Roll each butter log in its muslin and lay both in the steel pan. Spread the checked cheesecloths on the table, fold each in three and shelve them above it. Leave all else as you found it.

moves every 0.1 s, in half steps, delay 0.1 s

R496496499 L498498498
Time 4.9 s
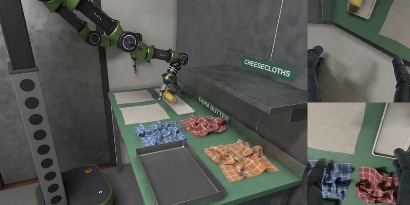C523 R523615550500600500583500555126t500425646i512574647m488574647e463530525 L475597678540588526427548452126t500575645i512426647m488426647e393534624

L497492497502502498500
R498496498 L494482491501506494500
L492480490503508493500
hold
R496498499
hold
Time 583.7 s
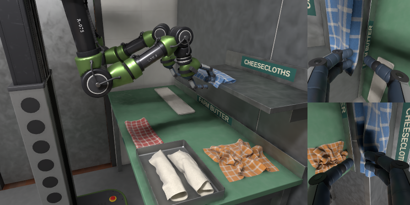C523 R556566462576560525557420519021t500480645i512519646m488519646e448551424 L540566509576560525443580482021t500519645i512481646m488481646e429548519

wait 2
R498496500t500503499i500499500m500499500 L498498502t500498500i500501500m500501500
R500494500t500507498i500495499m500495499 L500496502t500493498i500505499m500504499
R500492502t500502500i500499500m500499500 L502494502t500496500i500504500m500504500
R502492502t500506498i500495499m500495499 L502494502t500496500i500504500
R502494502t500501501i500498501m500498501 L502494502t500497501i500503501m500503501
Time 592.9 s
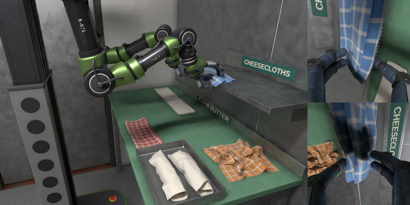C523 R564563462582551527549414516044t500469646i512530647m488530647e450550425 L548564511581552526451586484044t500531646i512470647m488470647e431547519

R500520492 L498522498
R501516494498500502500 L498518498498500502500
R499512496
L498504500
hold
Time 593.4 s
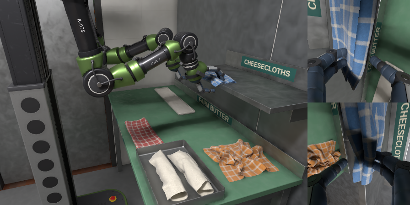C523 R564567461581553526550415517043t500469646i512530647m488530647e450550424 L548568510581553526450585483042t500530646i512471647m488471647e431547519

hold
Ri500499500
Rm500499500
R494498499 L494500499
R489498496 L491500498
R485498495 L487500499
R485498495m500498500 L487500497
R485498497i500498499 L487500497i500502500m500502500
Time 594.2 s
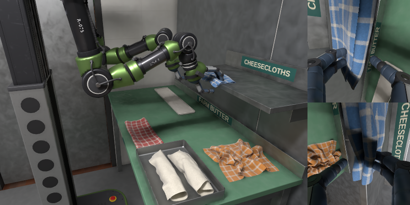C523 R563567460581553526550415517043t500469646i512530647m488530647e449551424 L547568510581553526450585483043t500530646i512470647m488470647e430547519

R487498497m500498499 L489500496
R489500498 L492500500
Li500503499m500503499
hold
Lm500504499
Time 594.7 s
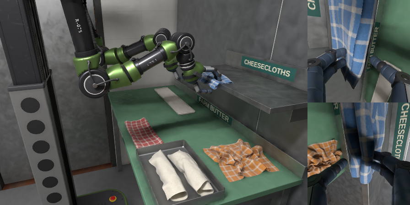C523 R561567459581553526550415517042t500469646i512529646m488529646e447551423 L545568509581553526450585483043t500530646i512469647m488469647e429548519

Li500503500
Ri500500501
Lm500504500
Li500504500
R498498500m500499500 Li500504499
L498500500
Rt500499500i500501500m500500501 Lt500502500i500502499m500503499
L498498500
R498496500 Lm500502500
R498494500500500502500t500496500i500504500m500503500 L498494500t500504500i500498500m500499500
R498492500t500499500i500501500m500501500 L498492500500500502500t500501500i500499500m500499500
R498492500t500495500i500505500m500506500 L498490500t500505500i500494500m500495500
R496494499498500502500t500499500i500501500m500501500 L496490501498500502500t500501500i500497500m500497500
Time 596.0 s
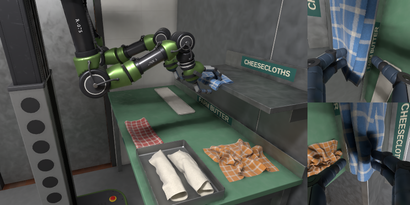C523 R561567459580553526551415517047t500467646i512532647m488531647e447551424 L545567509580553526449585483046t500533646i512470646m488470647e429548519

R487494495t500497500i500503500m500503500 L485490499498500502500t500503500i500496500m500496500
R473494490499500504500t500500499i500500499m500500499 L470492496498500502500t500499500i500499500m500499500
R469492489 L464492494499500504500
R471488490499500504500t500502500i500498500m500498500 L468490495i500501500m500502500
R482482494t500503500i500498500m500497500 L479482497t500497499i500502500
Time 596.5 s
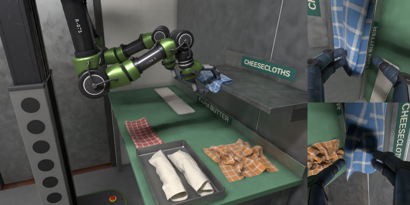C523 R558566458579555526553417517051t500465645i512533646m488534646e446551423 L542566509579555526447583483052t500535646i512466646m488466647e428548519

R491474498t500501500i500500501m500499500 L489474498498500502500t500499500i500500501m500501500
R498470500498500502500t500502500i500498500m500498500 L496468499t500499500i500501500m500501500
R498470500t500509498i500493499m500493499 L498470500498500502500t500492499i500506499m500507499
R498476500t500501500i500499500m500499500 L496478501t500497500i500505500m500504500
Rt500508499i500493499m500493499 Lt500493499i500506499m500506499
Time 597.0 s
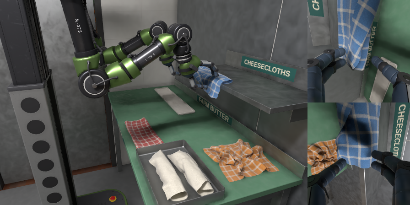C523 R556561457578557526554418518044t500469645i512531646m488530646e447551423 L539561508578557525446582482046t500532645i512468646m488469646e428548519

Rt500498501i500500501m500501500 Lt500501501i500501501m500500501
Lm500499500
hold
Ri500501500 Lm500499500
hold
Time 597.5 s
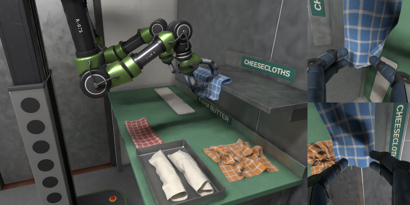C523 R556559457578557526554418518041t500470645i512528647m488528646e448551424 L539559508578557525446582482040t500529646i512471647m488472646e429548519

hold
hold
hold
hold
hold
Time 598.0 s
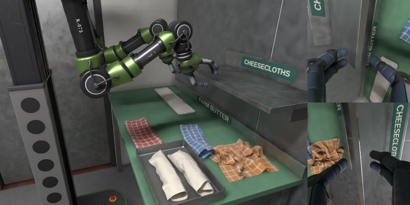C523 R556559457578557526554418518041t500470645i512529647m488529646e448551424 L539559508578557525446582482041t500530646i512471647m488471647e429548519

hold
hold
R482506500t500499500i500501500m500501501 L482508500500500502500t500502500i500499500m500499500
R463518498500500502500t500497500i500503500m500503501 L463518500t500503500i500497500m500497500
R438532498499500504500 L437532502499500504500t500503500
R420542498499500504500t500496500i500504500m500504500 L418544502499500504500t500503500i500496500m500497500
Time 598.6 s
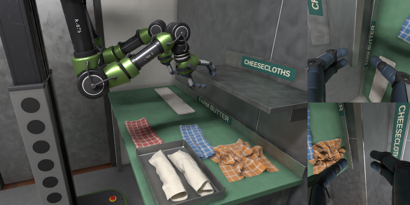C523 R553561457577558526555418518044t500469645i512530647m488530647e445551423 L536561508577558525445581482044t500531646i512470647m488470647e427548519

R408550500497500505500 L408552502497500505500t500503500m500497500
R406554501497500507500t500496500i500504500m500504500 L404556503497500505500t500504500i500496500m500496500
R408558502 L407558505497500507500
R410560502497500507500t500496500i500504500m500504500 L409558506499500506500t500503500i500496500m500496500
R413562503499500506500 L411560506499500506500t500503500
